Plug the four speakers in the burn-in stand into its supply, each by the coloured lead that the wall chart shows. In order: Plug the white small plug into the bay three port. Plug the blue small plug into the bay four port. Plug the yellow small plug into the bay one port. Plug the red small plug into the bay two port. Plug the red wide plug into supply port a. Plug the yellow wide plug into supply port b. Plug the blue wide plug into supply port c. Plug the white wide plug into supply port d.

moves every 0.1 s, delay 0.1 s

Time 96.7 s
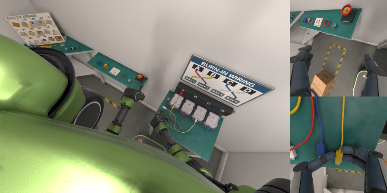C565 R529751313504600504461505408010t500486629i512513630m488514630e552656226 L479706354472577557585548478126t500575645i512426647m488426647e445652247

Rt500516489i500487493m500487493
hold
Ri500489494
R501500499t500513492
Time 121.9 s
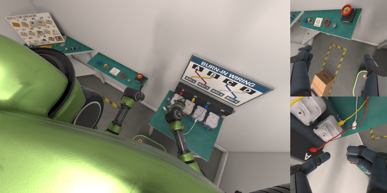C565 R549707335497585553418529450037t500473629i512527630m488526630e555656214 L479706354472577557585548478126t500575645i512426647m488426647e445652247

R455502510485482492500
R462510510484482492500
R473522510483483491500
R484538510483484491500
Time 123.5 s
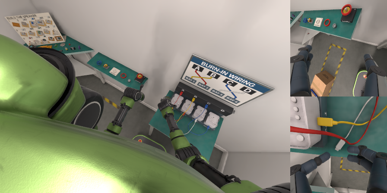C565 R542740338505600504461506408037t500473629i512527630m488526630e549654241 L479706354472577557585548478126t500575645i512426647m488426647e445652247

R500510497499499500500
R499520496
R500526497
R499524498
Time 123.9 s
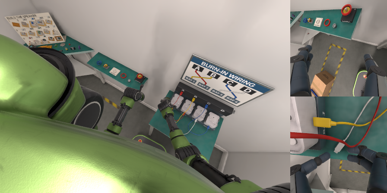C565 R542747338505600503462505408037t500473629i512527630m488526630e549653243 L479706354472577557585548478126t500575645i512426647m488426647e445652247

R499518497
R497513494
R496507493
R495503491
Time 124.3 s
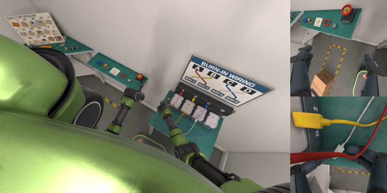C565 R541751336505600503462505408037t500473629i512527630m488526630e548653245 L479706354472577557585548478126t500575645i512426647m488426647e445652247

R494501489
R494500488
R494500489m500501501
R495500490
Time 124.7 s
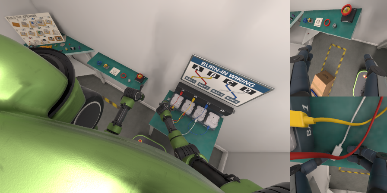C565 R539751333505600504462505408036t500473629i512527630m488525630e548653242 L479706354472577557585548478126t500575645i512426647m488426647e445652247

R496500493
Rm500502501
hold
hold
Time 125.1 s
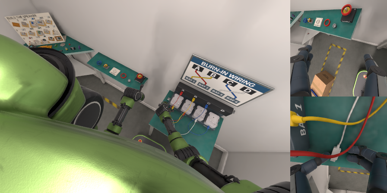C565 R538751332505600503462505408036t500473629i512527630m488525630e548654241 L479706354472577557585548478126t500575645i512426647m488426647e445652247

Rm500503502
hold
Rt500504500i500496500m500498501
R502501497500502500500t500505500i500495500m500496501
R503501496500505500500
R504501495500508500500t500501500i500499500m500499500
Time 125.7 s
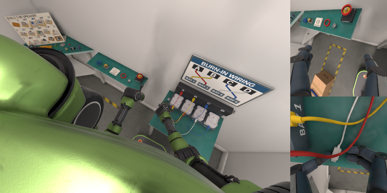C565 R539751332504600503461505408030t500476629i512523630m488523630e549654241 L479706354472577557585548478126t500575645i512426647m488426647e445652247

R504501494501509500500t500506497i500495499m500496499
Rt500511494i500492497m500492497
hold
Rt500496503i500502502m500502502
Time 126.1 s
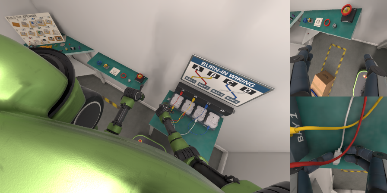C565 R540751330505600503454505412016t500484625i512517628m488517628e549654240 L479706354472577557585548478126t500575645i512426647m488426647e445652247

R501499499
Rt500491505m500506503
Rt500497502i500503502
R500501498t500504500i500496500m500497501
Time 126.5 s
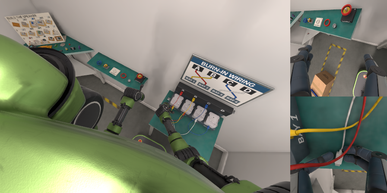C565 R540751330505600504453505412024t500478629i512519630m488520630e549654240 L479706354472577557585548478126t500575645i512426647m488426647e445652247

R499502499t500505500i500495500
Rt500505500m500496501
R499502500t500505500i500495500m500496500
Rt500505500i500495500m500496500
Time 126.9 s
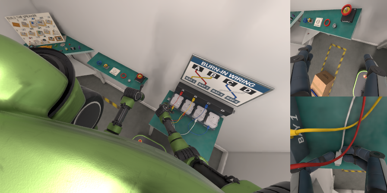C565 R540751331505600504453505412015t500483629i512515630m488516630e549654240 L479706354472577557585548478126t500575645i512426647m488426647e445652247

Ri500495500m500496500
R500502498499500500500t500499500i500495500m500501500
R500502498t500503498i500497498m500498499
Rt500510495i500493496m500493497
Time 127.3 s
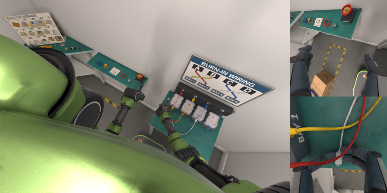C565 R540751331505600503453505412011t500485629i512512631m488515630e548654241 L479706354472577557585548478126t500575645i512426647m488426647e445652247

Rt500515491i500490494m500489495
R500501499t500515490i500489493m500488494
Rt500514491i500489494
hold
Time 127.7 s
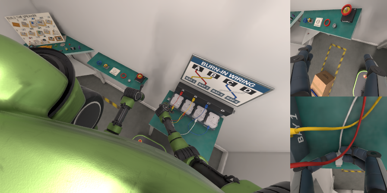C565 R540751330505600503453505412008t500488627i512511629m488514629e548654241 L479706354472577557585548478126t500575645i512426647m488426647e445652247

hold
R499499499
R497497498
R494493496501501500500
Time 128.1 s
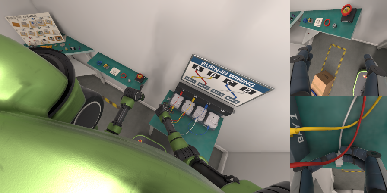C565 R539751330505600503453505412007t500488627i512511630m488515630e548654241 L479706354472577557585548478126t500575645i512426647m488426647e445652247

R490488493503502500500
R484484483505504502500
R479482473508506503500
R477482462511508505500
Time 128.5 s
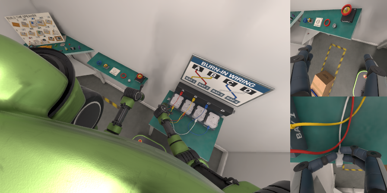C565 R535747326503600507450508414007t500489627i512511630m488515630e549655233 L479706354472577557585548478126t500575645i512426647m488426647e445652247

R479482457514510506500
R491483456515512508500
R505484457517513509500
R520486458517514510500
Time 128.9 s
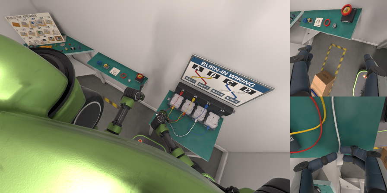C565 R530741313498597523439517423007t500489627i512511630m488515630e557656216 L479706354472577557585548478126t500575645i512426647m488426647e445652247

R529486458518515510500
R536485458518516510500
R540482458518517509500
R545477461517517507500
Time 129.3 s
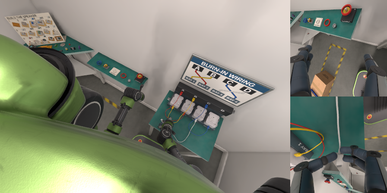C565 R542735298493589546422524442007t500489626i512511630m488515630e566652196 L479706354472577557585548478126t500575645i512426647m488426647e445652247

R549472465516518505500
R554467470513519503500
R557465473511521501500
R560465479506521500500
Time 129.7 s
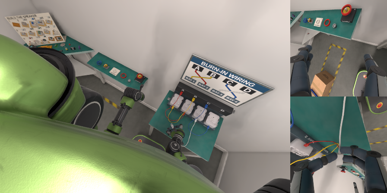C565 R558726290500582558412527461007t500489626i512511630m488515630e569645179 L479706354472577557585548478126t500575645i512426647m488426647e445652247

R562467486502522500500
R565471495497521501500
R567474501494521502500
R567476506491520505500
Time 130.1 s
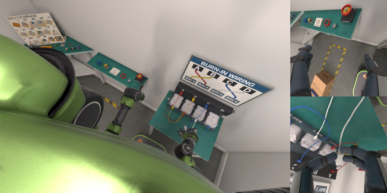C565 R582715287513583554404525485007t500489626i512511630m488515631e551643173 L479706354472577557585548478126t500575645i512426647m488426647e445652248

R567477508489520507500
R564479508487518510500
R561480507486517512500
R557482507485516514500
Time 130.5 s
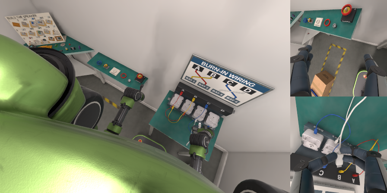C565 R601709289514590541401515501007t500489626i512511630m488515631e539649189 L479706354472577557585548478126t500575645i512426647m488426647e445652247

R553484509485515515500
R547489514486514516500
R542493520486513517500
R538499525487513518500
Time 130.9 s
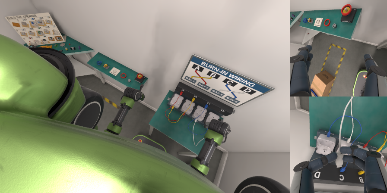C565 R617705292502597525401498516007t500489626i512511630m488515631e547655212 L479706354472577557585548478126t500575645i512426647m488426647e445652247

R536503528487513518500
R535508526487513517500
R534510522487512516500
R529511517490510512500
